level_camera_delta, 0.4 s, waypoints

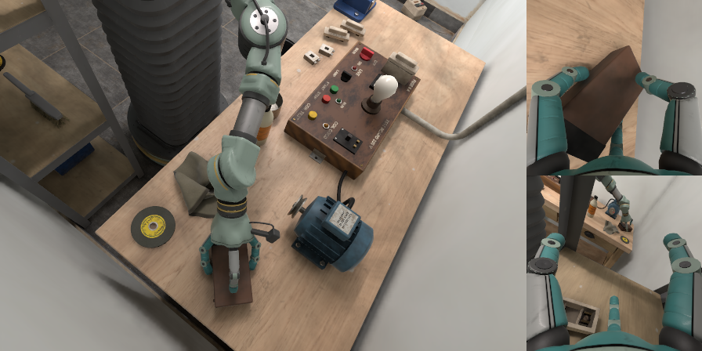R -613 425 673, 83 24 -51, -53 2 -85, 142, tips 0 -82 147, 71 41 147, -71 41 147. L 36 667 79, 7 71 -70, 7 -70 -71, 81, tips 0 43 146, 46 -21 147, -48 -20 147. Camera 707, 14 89 43, 99 -16 0

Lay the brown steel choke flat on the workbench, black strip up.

R500500499 L500490502500500500545t500529500i520484499m481483499
